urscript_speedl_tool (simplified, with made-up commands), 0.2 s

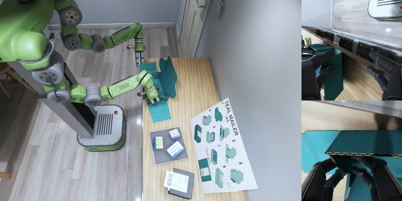R 32 995 594, 29 96 1, -21 5 98, 0, tips 18 -10 146, 18 3 144, -18 5 145, -18 -9 147. L -88 969 893, 3 71 -70, -13 70 70, 70, tips 19 43 147, 18 -43 147, -18 -42 146, -18 44 146. Base. Camera 1867, 0 86 51, 100 1 0

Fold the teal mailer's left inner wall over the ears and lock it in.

right: speedl(in_tool([0.000, 0.000, 0.000, 0.00, 0.00, 0.00]), a=5)
right: rq_move(255)
right: set_thumb([0.000, 0.000, 0.000])
right: set_index([0.000, 0.000, 0.000])
right: set_middle([0.000, 0.000, 0.000])
right: set_ring([0.000, 0.000, 0.000])
left: speedl(in_tool([-0.086, -0.133, 0.000, -0.18, -0.04, 0.02]), a=5)
left: rq_move(113)
left: set_thumb([0.000, 0.000, 0.000])
left: set_index([0.000, 0.000, 0.000])
left: set_middle([0.000, 0.000, 0.000])
left: set_ring([0.000, 0.000, 0.000])
set_base([0.000, 0.000, 0.00])
